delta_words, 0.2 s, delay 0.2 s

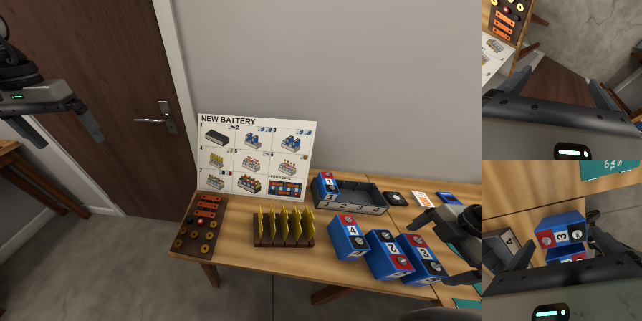R 463 427 141, 0 100 0, -12 0 -99, 110. L -393 212 305, 0 100 0, -98 0 -17, 110. Base. Camera 534, 0 67 74, 100 0 0

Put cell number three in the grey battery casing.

R down 33 tipaway 0 L right 0 B500500500
